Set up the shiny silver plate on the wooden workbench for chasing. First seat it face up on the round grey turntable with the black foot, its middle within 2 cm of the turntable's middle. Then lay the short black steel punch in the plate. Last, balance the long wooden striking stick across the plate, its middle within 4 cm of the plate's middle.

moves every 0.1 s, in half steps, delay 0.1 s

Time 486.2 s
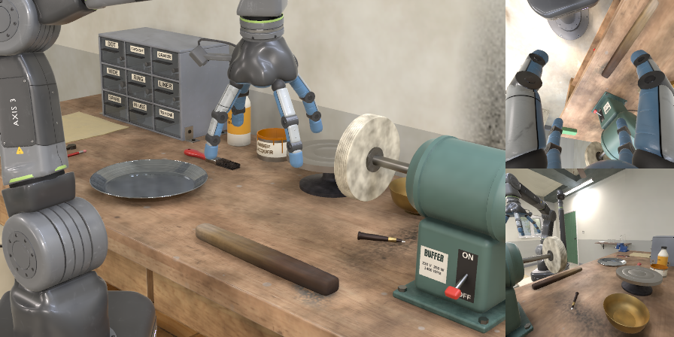C518 R503578544503599512588492546150t500414647i586500647m500586647r414500647e414538556

hold
R492508520503496501500t500506500i494500500m500494500r506500500
R480522552507490500500t500512500i489500500m500489500r511500500
R468534583513486501500t500511500i489500500m500489500r511500500
R461540598513482501500t500509499i490500499m500490499r510500499e453514516
R458542602516482501500t500506500i489500500m500489500r511500500e452514511
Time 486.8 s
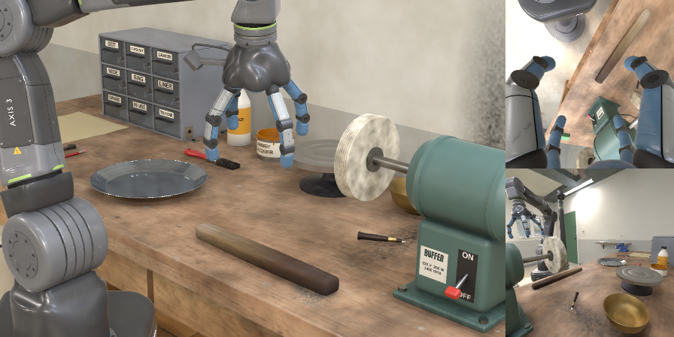C518 R499582554502599517585489551130t500427647i573500647m500573647r427500647e409539559

R458542604516482501500t500505500i489500500m500489500r511500500
R458542604516482501500t500505500i488500500m500488500r512500500
R458542604516480501500t500507500i489500500m500489500r511500500e459512497
R458544604516480501500t500508500i489500500m500489500r511500500e463510492
R458544604516480501500t500508500i488500500m500488500r512500500
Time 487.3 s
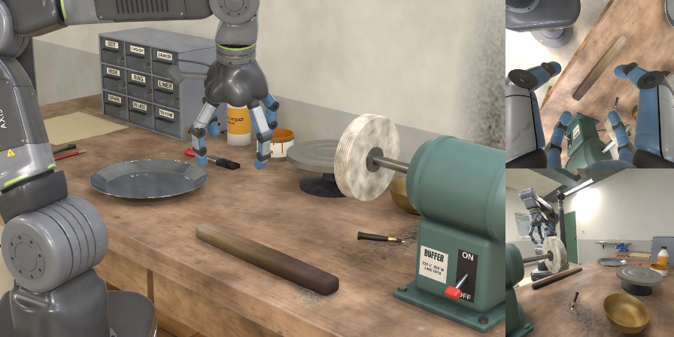C518 R491590573499597526579485560106t500436647i557500647m500557647r442500647e402542560

R458544604516482501500t500508500i488500500m500488500r512500500
R460542603516482501500t500509500i488500500m500488500r512500500
R460542603516482501500t500509500i488500500m500488500r512500500e478510503
R459544606516482501500t500511500i488500500m500488500r512500500e483508504
R459544606517482500500t500512500i487500500m500487500r513500500
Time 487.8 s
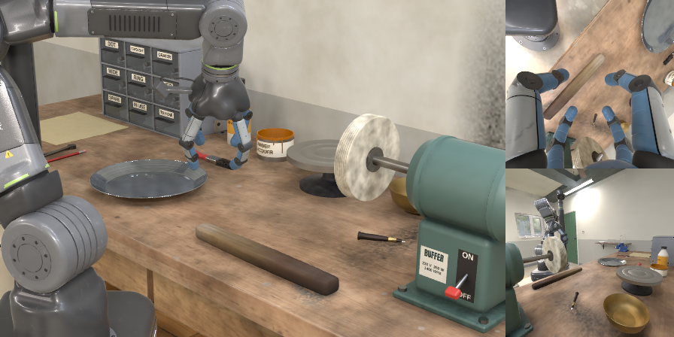C518 R483598595494593535570479568075t500449647i540500647m500540647r460500647e397543559

R458544604517480500500t500512500i487500500m500487500r513500500e497496482
R460542603517480500500t500512500i487500500m500487500r513500500e506492477
R458542604516480501500t500513500i492500500m500492500r508500500e514488478
R458542604516482501500t500513500i494500500m500494500r506500500e520488484
R458544604516482501500t500513500i496500500m500496500r504500500
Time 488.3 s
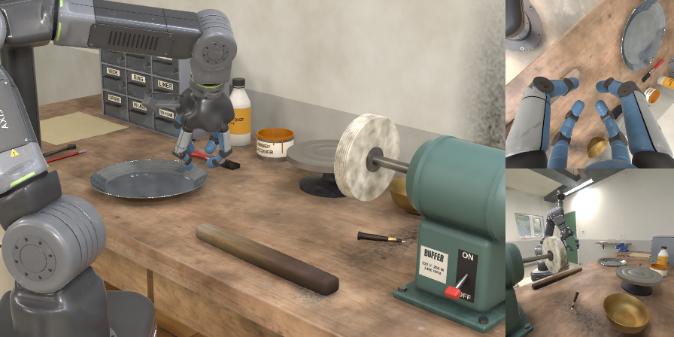C518 R475607616488589544561471574039t500469647i524500647m500524647r476500647e396543557

R460544603516482501500t500503498i492500497m500492497r508500497
R458544604514482500500t500510495i481500491m500481491r519500491
R461544605514482500500t500502499i497500499m500497499r503500499
R461546605514482500500t500509498i491500496m500491496r509500496
R466544592514484500500t500513494i486500491m500486491r514500491
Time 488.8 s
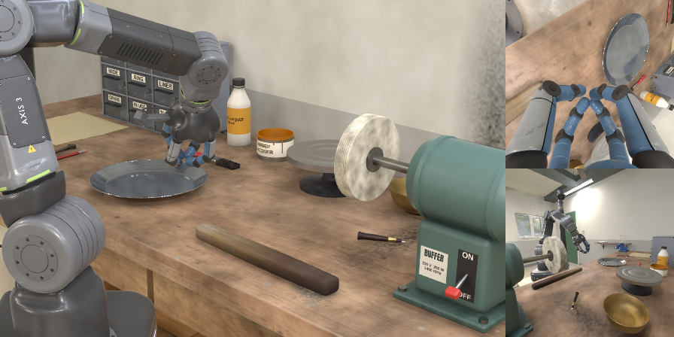C518 R466616638482585550551465578015t500481644i512500643m500512643r488500643e405539554

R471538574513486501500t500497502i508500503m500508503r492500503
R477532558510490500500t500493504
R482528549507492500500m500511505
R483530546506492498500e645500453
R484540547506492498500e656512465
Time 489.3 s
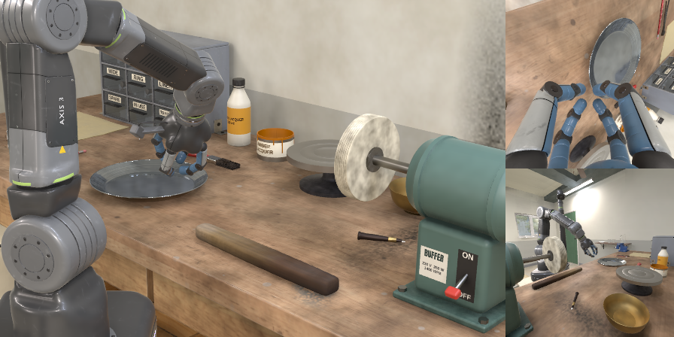C518 R460624652477581554544459580023t500480646i519500646m500519646r481500646e430536548

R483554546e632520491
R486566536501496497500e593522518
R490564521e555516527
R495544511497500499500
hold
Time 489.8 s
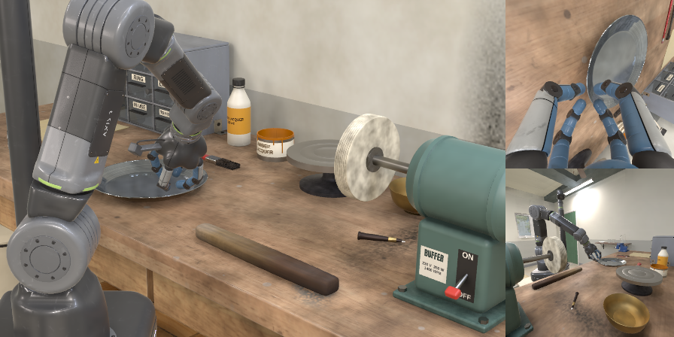C518 R458635659476581554541458581024t500480647i519500646m500520646r481500646e450540549

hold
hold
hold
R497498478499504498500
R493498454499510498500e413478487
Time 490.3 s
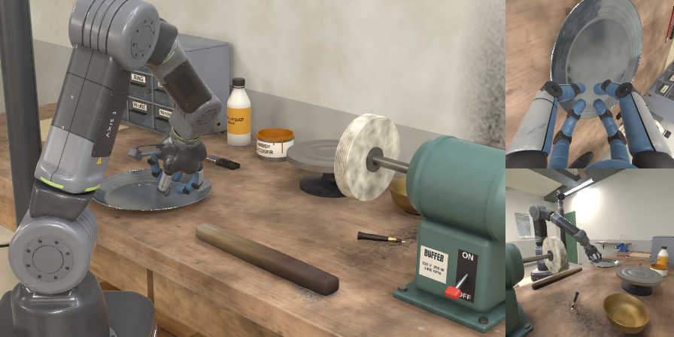C518 R458636659476581554542459581024t500480647i519500646m500520646r480500646e449539549

R489500432499514498500
R489502425500518500500
R490504426500518500500
R491502434500516500500
R493500454
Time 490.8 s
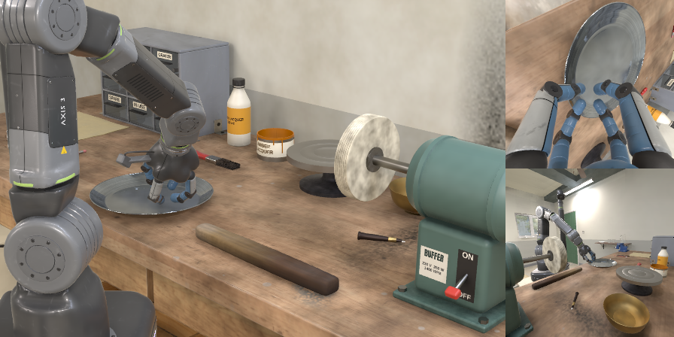C518 R456636644483581556550459576024t500480646i519500646m500520646r480500646e418536550

hold
R499500491501502502500
hold
hold
R500500500500500500500
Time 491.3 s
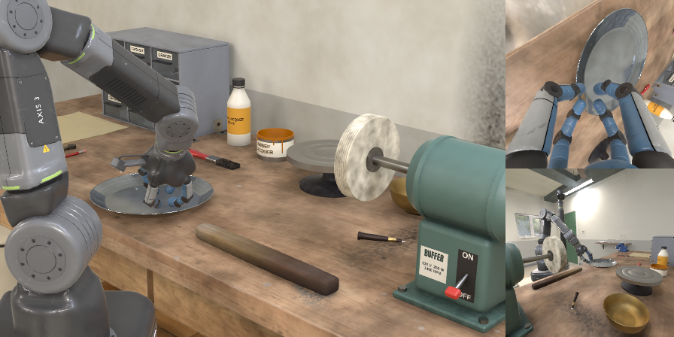C518 R455636641484581557552459574024t500480647i519500646m500520646r480500646e412537550

R502500489
R505500472
R505506465494500499500
R502518474485500496500
R497526492478500493500
R495532511477500492500
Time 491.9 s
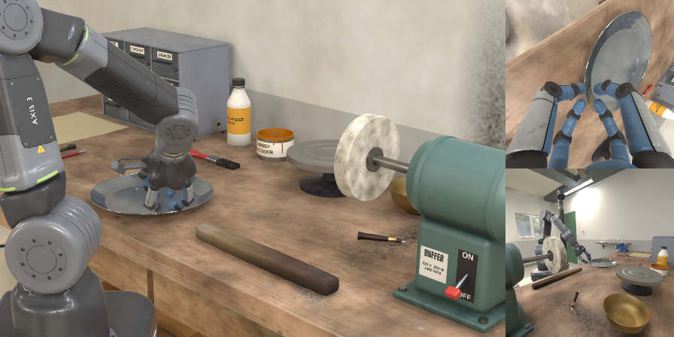C518 R456638637484583553552461576024t500480647i519500646m500520646r480500646e409538550

R495530521481500494500
R494530526487500495500e550494512
R492526527491500497500e544496514
R491524526e534500518
R493518525e521502520
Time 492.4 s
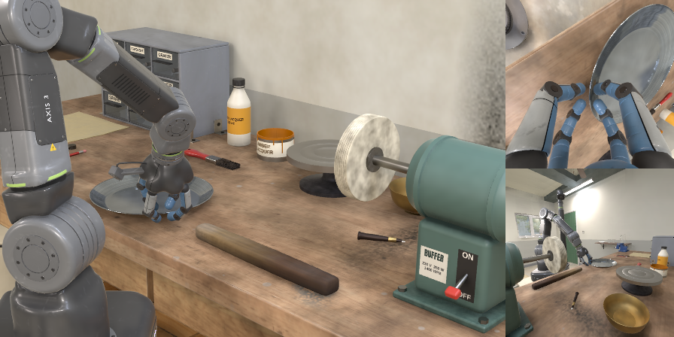C518 R455644641488589543550468580024t500480647i519500646m500520646r480500646e417537553

R494512523e509502520
R495508518e501504519
Rt500499501e499502513
R497504507500500500500
Rt500497502i498500501m500498501r501500501
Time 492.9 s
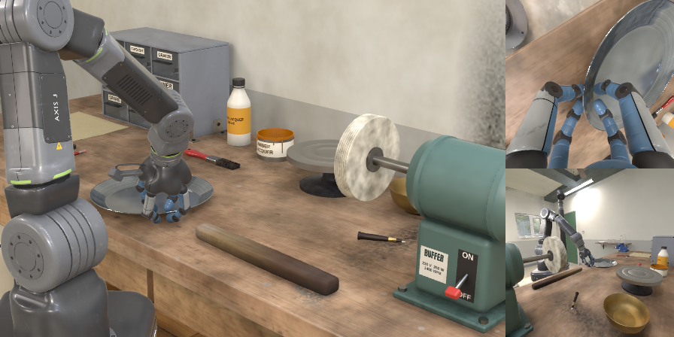C518 R454646644488590542550469581022t500482645i519500646m500520646r481500646e418537556

Rt500497501i496500500m500496500r503500500
Ri495500500m500495500r504500501
R497504499i494500499m500494499r504500500
Ri495500500m500495500r502500500
Ri495500500m500495500r499500500
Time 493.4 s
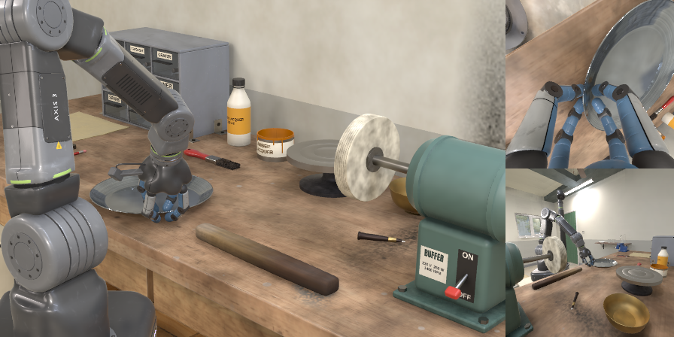C518 R454646644488590542550469581016t500482645i514500646m500514646r484500647e418538557

Ri496500500m500495500
Ri495500500m500495500
Rt500501500i494500497m500493496r507500497
Rt500511495i481500488m499480487r521500489
Rt500519489i470500477m499469476r532500479
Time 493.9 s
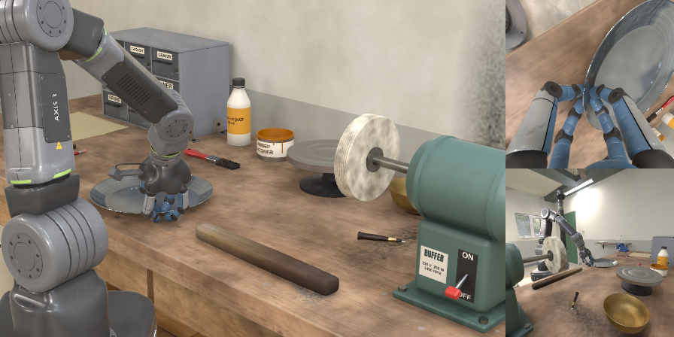C518 R454646645488590542550469581012t500482645i510500647m501510647r485499646e418537556

Rt500521487i469500474m499468474r533502476
Ri470500476
Rr528506479
R501500497m499469476
R501488497504500502500r528507479
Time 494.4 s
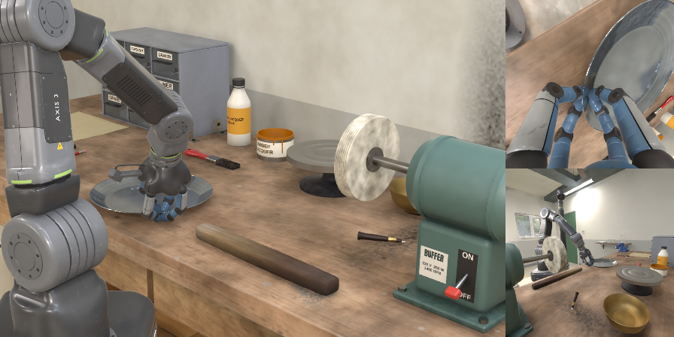C518 R454646645488589543550468580008t500484644i507500645m501508645r490495644e419537556

R501478497509502503500e511494473
R499468498513502505500
R497458499519502506500
R500448500523500508500
R499440503526500509500
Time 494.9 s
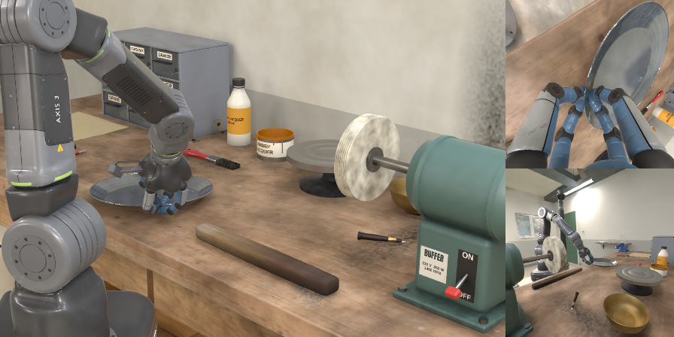C518 R453641645485584552552462577005t500487643i507501644m500508645r491496644e416537551

R501436504525500507500t500516490r526506480
R497428507522502507500t500512493i474500481m500473479r523506484
R498420511522502507500t500507496i480500486m501479485r516506489
R496412515519500506500t500508495i479500485m501478484r518505488
R494408516518500505500t500511493i476500482m501475481r521506485
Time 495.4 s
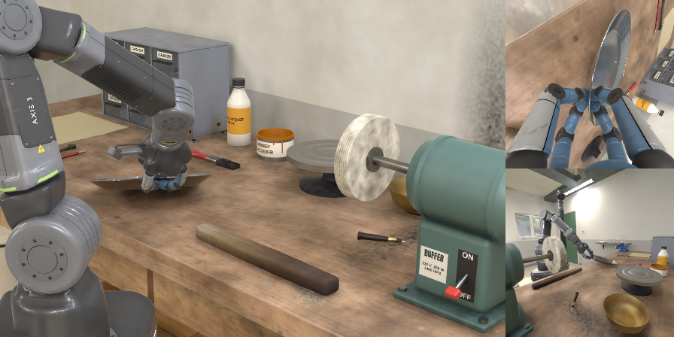C518 R453628646482575564554454570003t500488642i506500644m499507645r492497643e407538549

R496414515515500504500t500513492i473501479m501472478r524506482
R495426513513500505500t500514491i471501476m500470476r526506481
R500448510
R499472506i470500476r525507482
hold
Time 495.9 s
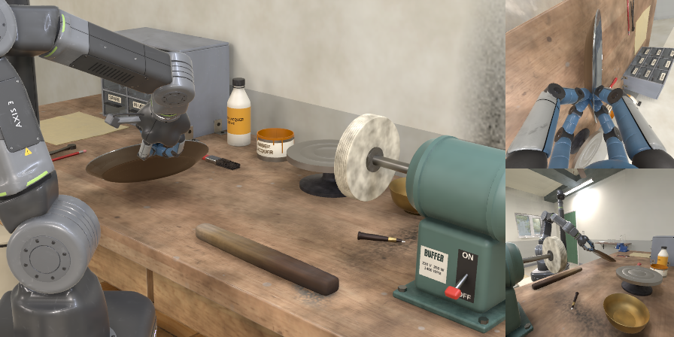C518 R452612649480568570556449565003t500489642i507500645m501508645r492496643e400540548

Ri470500475
R500498500503500501500
Ri470499475
Rr524508483
R508490502503502501500
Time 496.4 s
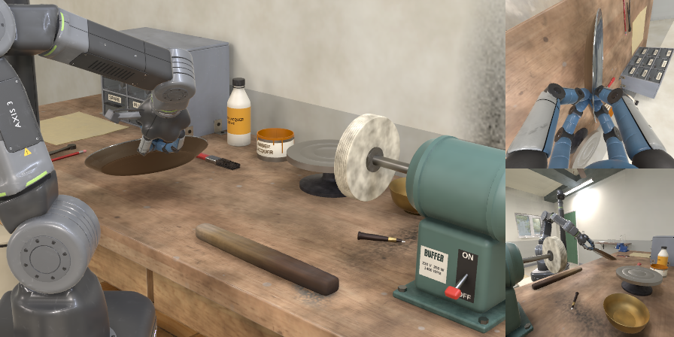C518 R452611649479567571556449565003t500489642i507500645m501508645r491496643e399540548

R521472505503504501500
R541448510503508501500
R557424516503510501500i469499474
R574408519503512501500
R585400521503514501500
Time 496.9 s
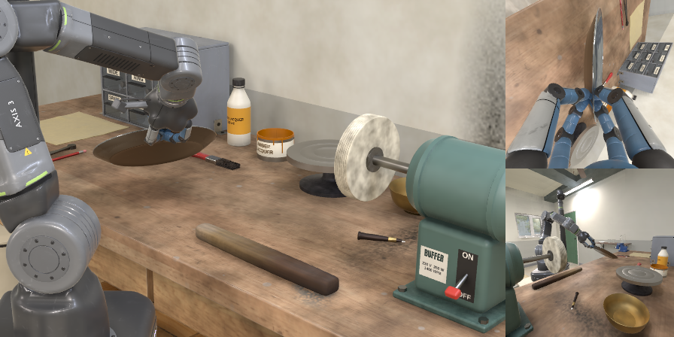C518 R459603651482567572559448562003t500489642i507500645m501508645r491496643e402539549

R596400526503518501500t500514491r523509484
R604406528503518501500
R611416530503520501500
R619426532503520501500
R614442531503520501500
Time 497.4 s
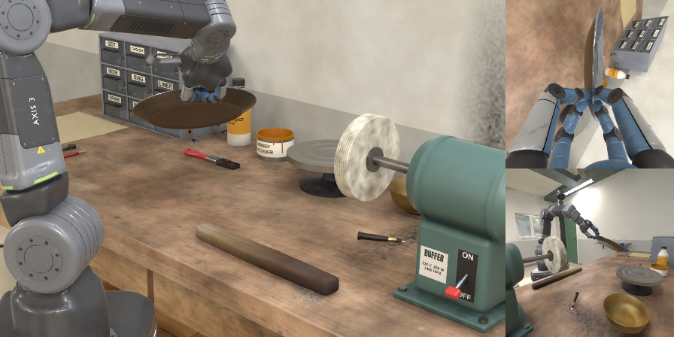C518 R479585657491567573566449555003t500489642i507500645m501508645r491496643e419536550

R598460525503518501500
R580474520504516499500i469498473r522509485
R569482518504512499500
R564486519504512499500e568510497
R560492517503510501500r522510486e550510512
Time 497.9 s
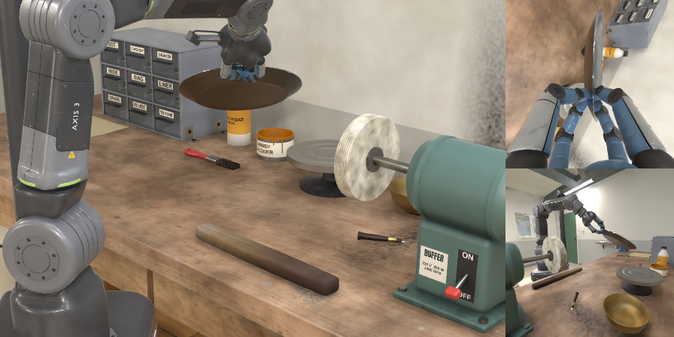C518 R496578661498567574571449548003t500489642i507500645m501508645r491496643e436536546

R555498516503510501500i468498472e530508526
R550500516503510501500e517508532
R549500515502510499500e514506534
R549502515502510499500r521511486e512508535
R563508517502510499500e520512542
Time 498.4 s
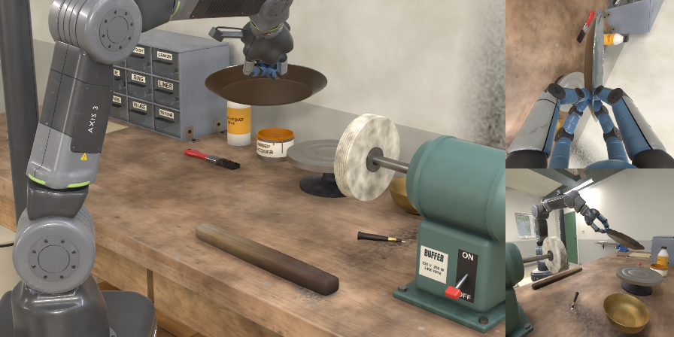C518 R508577664504567574575449543003t500489642i507500645m500508645r491496643e444538551

R585518521502514499500e529518556
R604532528502518499500e540526565
R614546531502520499500e546532570
R608556530503520501500i468497471r521511487e545536566
R592562524504518499500e537534560
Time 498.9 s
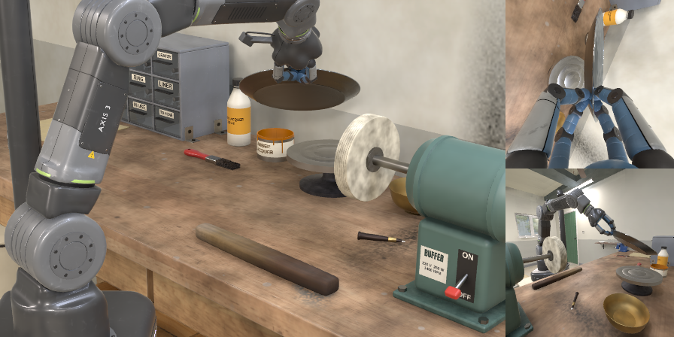C518 R527583669511567573579449535002t500489642i507500645m500508645r491496643e452544564

R569564518503514498500e523528547
R541564510r520512488e509518535
R521562502502504499500e503510522
R507562495500502500500e501504512
R502560489498500501500e499502503
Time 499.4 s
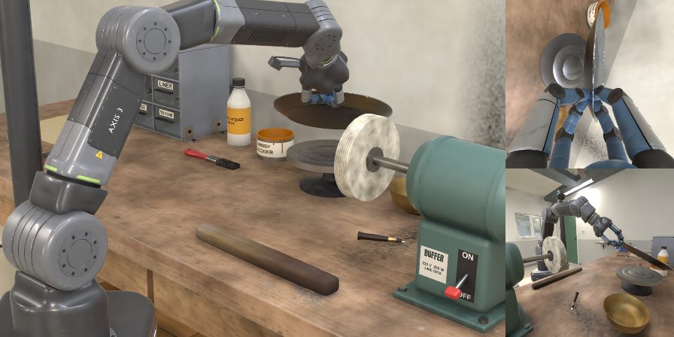C518 R538596672517567572581449529002t500489642i507500645m500508645r491496643e455548571

R497556482497500499500e499498498
R495554479494500499500e499498496
R493554476493500500500
R494554477493500500500
R494552480493498500500r518511488
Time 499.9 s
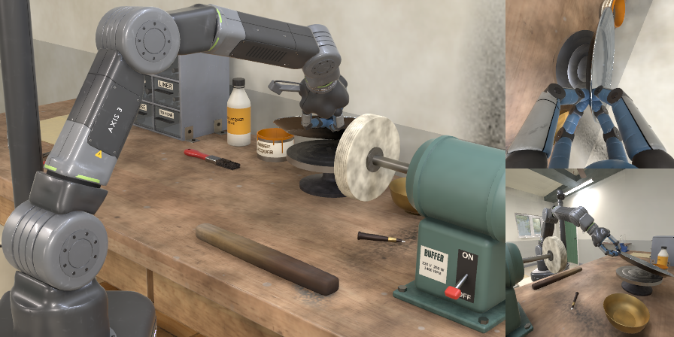C518 R538607669517570570581450530002t500489642i506499644m500507645r492497643e455548571

R496552483493498500500
R498550487491500501500
R498548489491500501500
R497548492491500501500i472500478r520508486
R497550492492500503500
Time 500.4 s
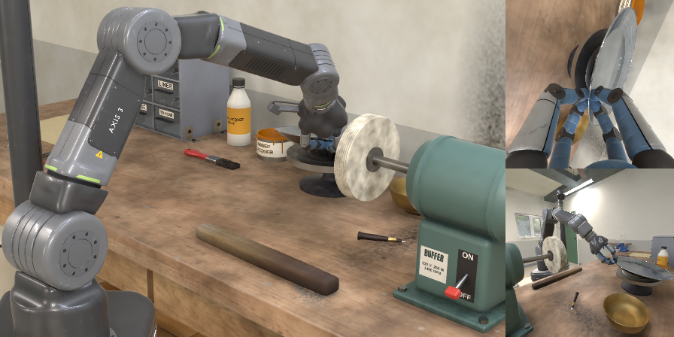C518 R537618666516573566581452534002t500489642i506500644m499507645r492497644e456548572

R497548492492500503500
R498542494492498503500t500509495i483500489m500482489r512503494
R499528496t500501499i498500499m500498499r501501499
Rt500500499i500500499m499501500r499501500
Rt500500499i501500500m499501500
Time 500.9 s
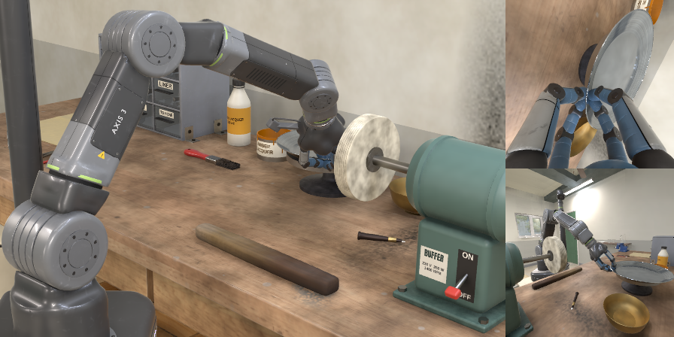C518 R536626664515576563581454536007t500486644i507500645m499509645r490496644e457550573

Rt500500499i501500499m500501499r499501499
Rt500499499i502500499m500501499r498501499
hold
Ri501500500
hold
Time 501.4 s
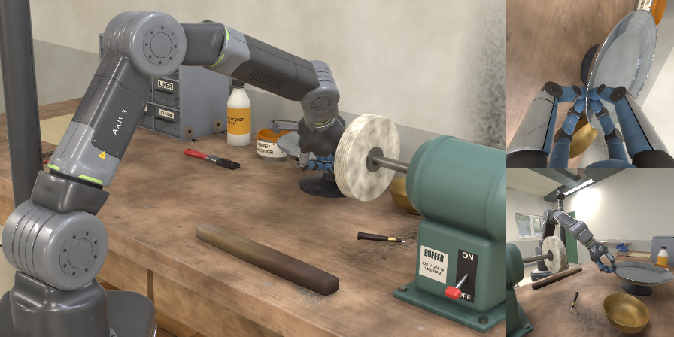C518 R537626664514577563581455537011t500484643i510500644m499511645r487497644e457550574

hold
R494492485
R491482470
R491476455499500498500
R491474448496500498500t500498500i504500500m500504500r496500500
R492482442487500495500t500491503i514500502m500515501r489502502
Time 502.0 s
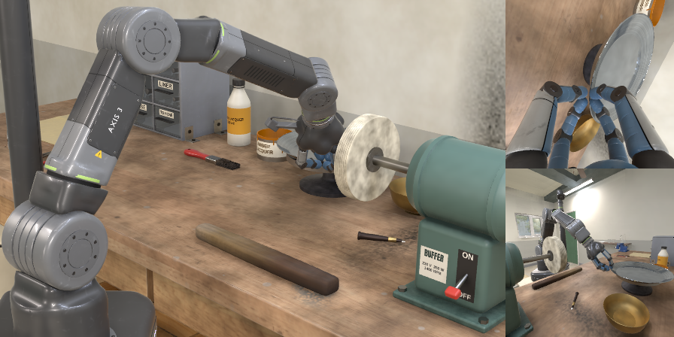C518 R535623659515577562581454537012t500484643i511500644m500512645r487497644e454547570

R494488436475498493500t500491503i516500502m500517501r488502502
R496494435466498489500t500493503i512500502m500511501r490502502
R503500430458498485500e465492509
R507504432455498485500t500498501r497501501e467498523
R512510436453496484500m501500501e469504533
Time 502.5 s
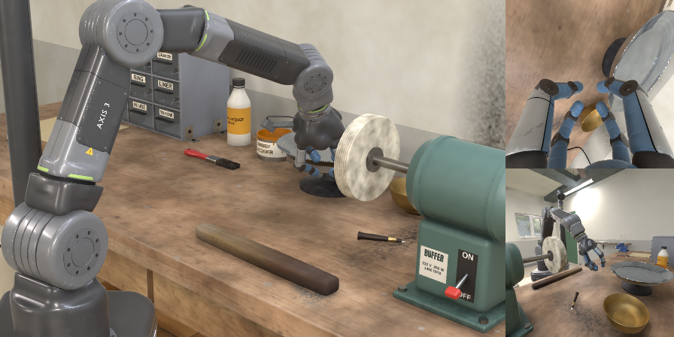C518 R535622645520587545577458548036t500475646i526500646m499526646r474499646e448544569

R518512439453496484500e477510540
R522516444451496482500e480516548
R527518447451498482500e481522557
R529522451453498484500e478532571
R533526456453498484500e479544582
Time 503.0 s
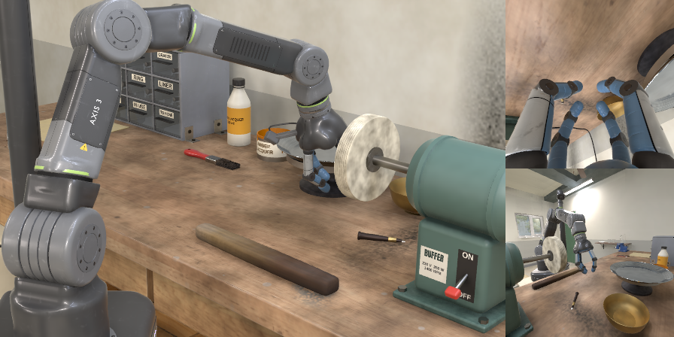C518 R540626632530594515572468562036t500474646i526500646m500526647r474500646e444547578

R537526462453496484500e481554589
R538528467455496485500e484558586
R537524472461498486500e490558577
R525518480473498489500e493544553
Re496526529
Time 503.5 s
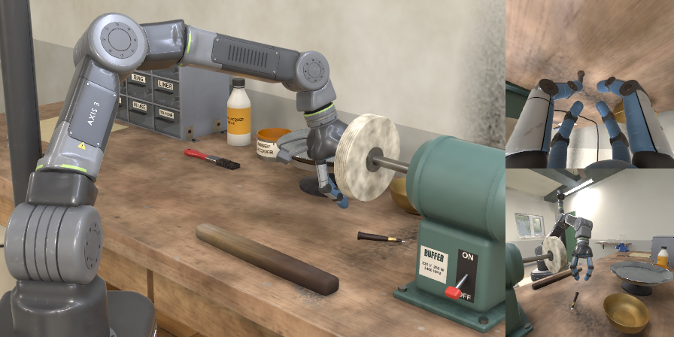C518 R547631625539592489568480571036t500474646i526500646m500526647r474500646e441558594

R505504497493500497500
hold
hold
hold
R505512494500508510500
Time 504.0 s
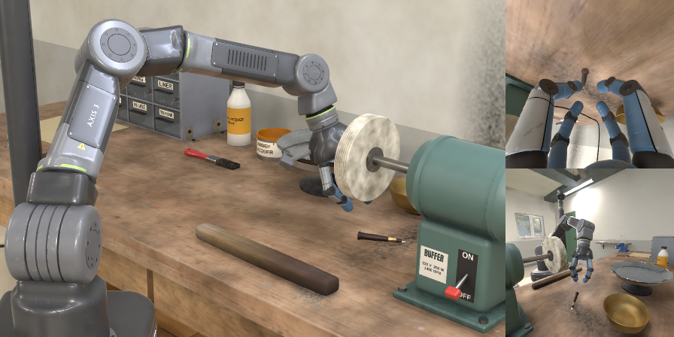C518 R548632624540591486567481571036t500474646i526500646m500526647r474500646e440559596

R513524486498516521500e543538524
R519536482497524531500e567560534
R522542482497526534500e579572533
R522544482498524533500e581572526
R520544484499520530500e576570518
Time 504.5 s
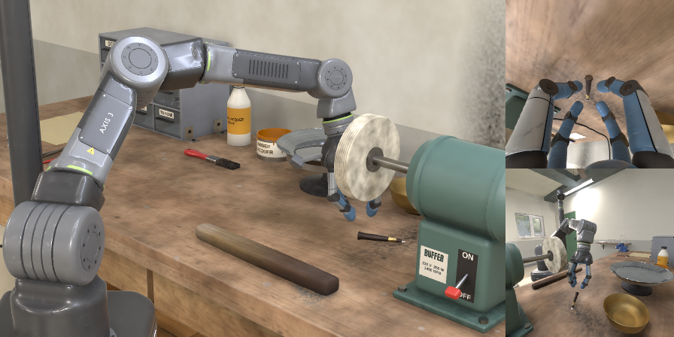C518 R550638621521596480579496561036t500474646i526500646m500526647r474500646e452569601

R518542487501512523500e560558512
R518538490501506516500e546546507
R514534493502504511500e535538505
R515530494501502509500e529532504
R511522498
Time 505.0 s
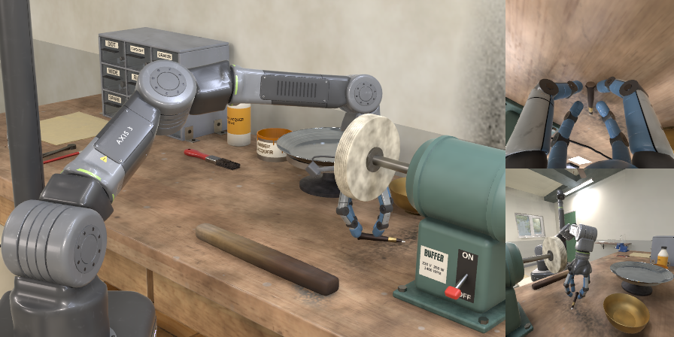C518 R553645619508598480582505556036t500474646i526500646m500526647r474500646e462579603

hold
R502508499501500502500
Rt500502500i500501501m500497499r502500500
Rt500504500i498501501m500494499r504500500
Rt500505500m500495500r505500500
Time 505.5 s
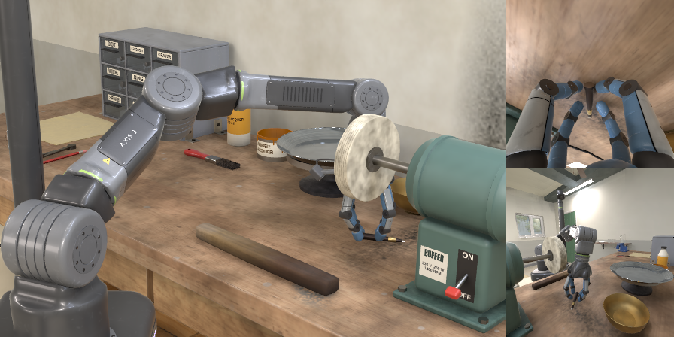C518 R554646619506598481582506556032t500476646i523499645m500524646r475500646e463580602

Rt500505500i498501501m500496500r505500500
Rt500505500i498501501m500496500r505500500
Rt500505500m500495500r505500500
Rt500505500i498500501r505500500
Rt500505500m500495500r505500500
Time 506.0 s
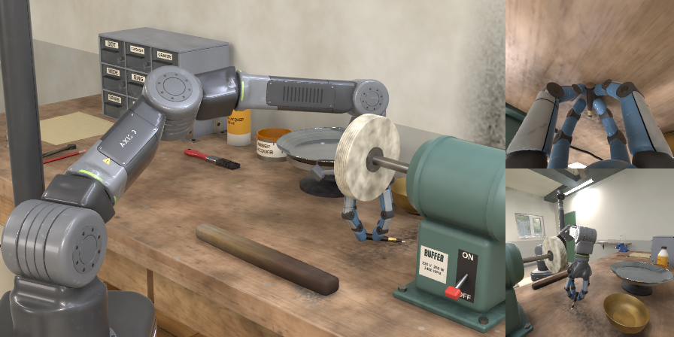C518 R554647619506598481582506556020t500482647i519500645m500518647r482500647e464580603

Rt500501500i498500502m499500500r505500500
Rt500500499i498500501r505500500
Ri497500501m500501500r500501500
Rt500507497i497500498m500493497r506501497
Rt500513494i488499494m500483492r515501491
Rt500519491i480499488m500476486r524501485
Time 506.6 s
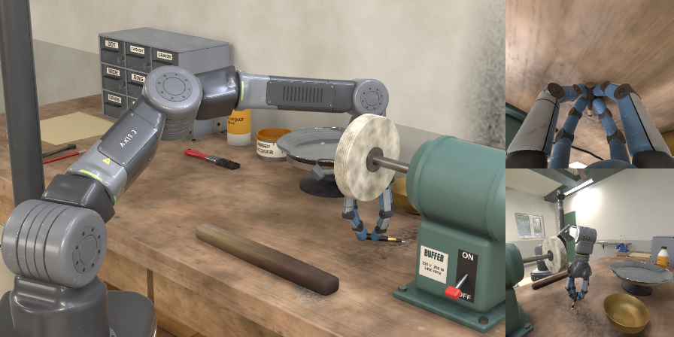C518 R554646619506598481582506556016t500484646i517501646m501516646r486499647e463580603

Ri478498487m498477486r522501486
Ri481495489m495479488r518504489
R498502501i482493490m493480489r517505490
R497494502m493480488r517507489
R495486506499500498500i483492490e490502507
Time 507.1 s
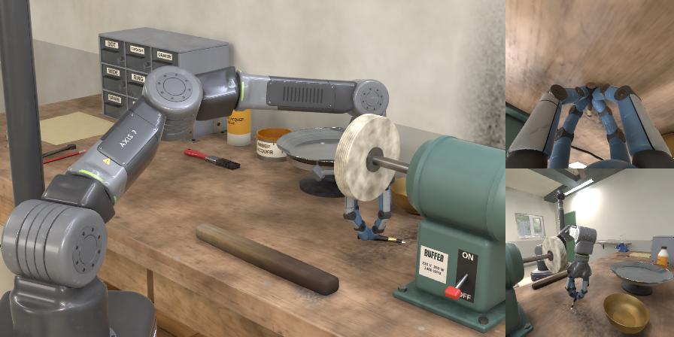C518 R554647619506598481582506556009t500487646i513504643m504512645r491496644e463580603

R491474511500500493500t500513493i486491493m493484491r514508492e473500517
R490464517501498484500t500510495i490490494m493487493r511509494e452498526
R484454523503498473500i489489494m492487493r511510494e425492532
R482444530503496466500t500511494i488489493m492486492r512510492e406492536
R478440532503496462500t500513492i486489491m492483490r515511490e400496535
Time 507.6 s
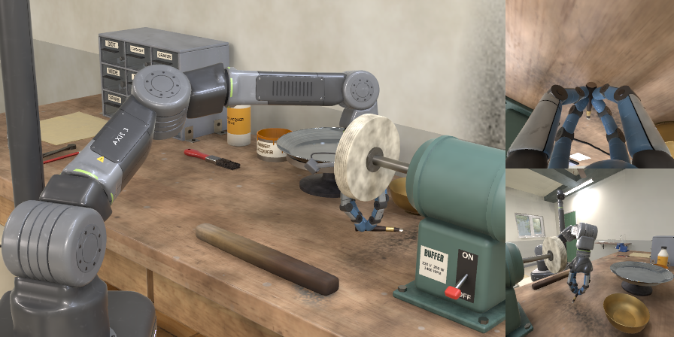C518 R553642621513597481582500557009t500487646i513503644m503512645r491496645e457580606

R482444530502496464500t501514492i483488490m492481489r517511489e407496528
R486462522502498474500t501515491i482488489m491480488r518511488
R492478510t501514491i482487488r518512488
R498492504501500494500t501514491
hold
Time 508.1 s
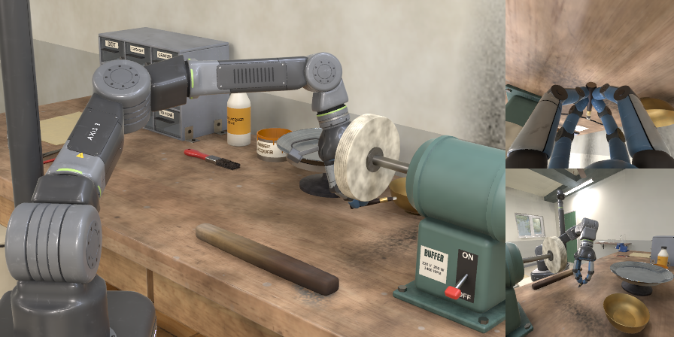C518 R550632626533593483579482558008t500488645i513503644m503512645r491496645e441579611

Rt501514492i482486488m490480487r518514488
hold
R497488509504496499500t501514492i482485488m489480487r518515488
R495468525512490499500
R492442545520484498500
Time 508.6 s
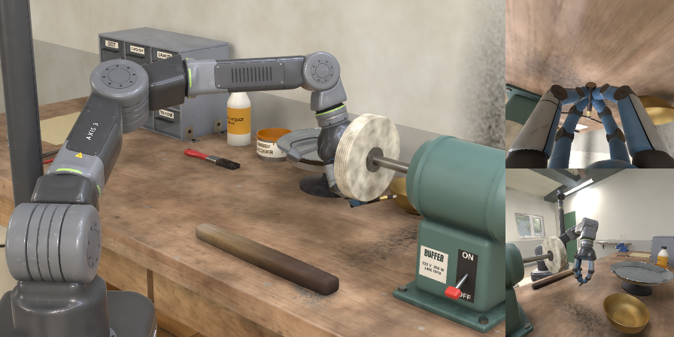C518 R550631627534593485578481559008t500488645i513503644m503512645r491496645e441578610

R490422563529478497500
R487410577534474496500
R485410588538472495500t501514492m488480487r518516487
R484420601539470497500t501514492m487480487
R481438613538470498500t501514492
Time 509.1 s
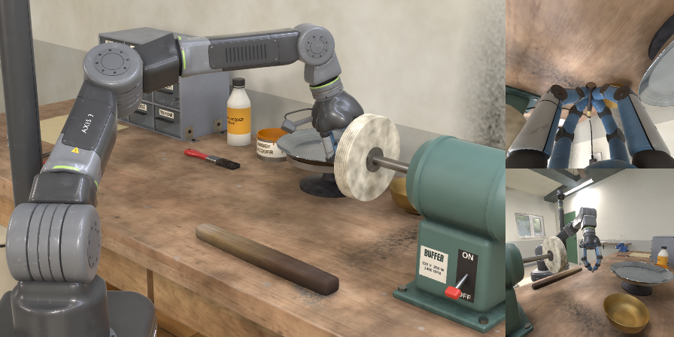C518 R547616642536593510568466565008t500488645i513503644m503512645r491496645e439568604

R479460624536472499500t501513492
R477484632532472500500t501513492m486479486
R478500634529474500500t501513492
R479514631526476502500t501513492
R480526619519480504500t502513492
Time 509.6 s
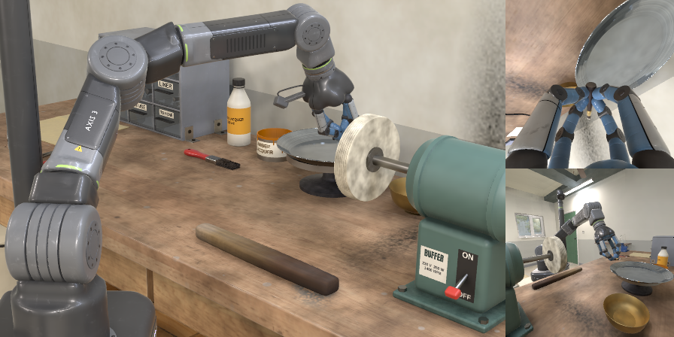C518 R543610668532587537555451568008t500488645i513503644m503512645r490496645e443569604

R485536598511486505500t502513492m485479486
R490544573502490506500t502513492
R494552551493496507500t502513492r519516487
R497552531491498508500t502513493
R497546517t502513493
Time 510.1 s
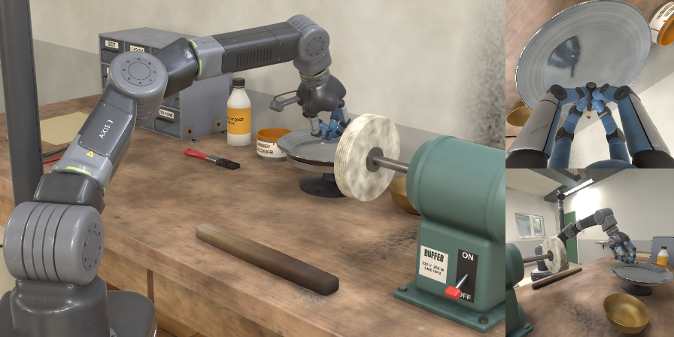C518 R540618685525587543551451570008t500488645i513503644m503512645r490496645e451578607

R499538506t502513493
R499532503t502514492
R500524500t501507497i490493495m494488494r511507494
Rt500500499i499500500m500499500r501500500
R500506500t500499500i501500500m500501500r499500500
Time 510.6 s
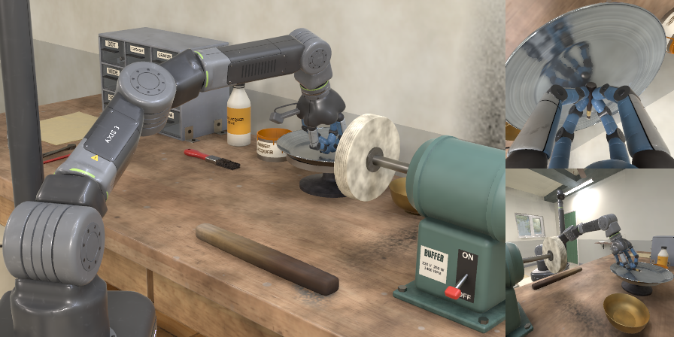C518 R540624687523588541552453571009t500488645i513503644m503512645r490496645e452580608

Rt500499500i502500500m500502500r498500500
Rt500498500i502499500m500502500r497500500
Rt500496500i505499500m500504500r494500500
Rt500493500i508498501m499507501r491502501
Rt500493501i508497502m498506501r491503501
